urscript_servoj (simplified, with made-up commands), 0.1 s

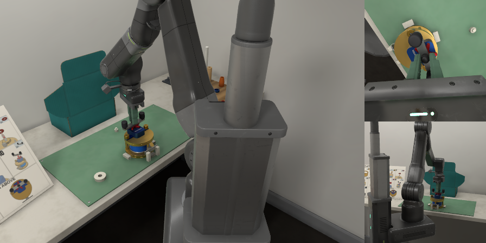R joints -48 31 100 0 49 105, 389 265 128, 0 0 -100, 84 54 0, 16. Torso joints 419. Base. Camera -548 95 703, 85 -1 -53, 0 -100 2
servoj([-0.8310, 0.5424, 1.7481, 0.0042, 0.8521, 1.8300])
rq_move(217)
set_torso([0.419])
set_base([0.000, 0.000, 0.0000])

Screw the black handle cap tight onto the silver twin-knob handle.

servoj([-0.8323, 0.5413, 1.7496, -0.0011, 0.8496, 2.3316])
rq_move(238)
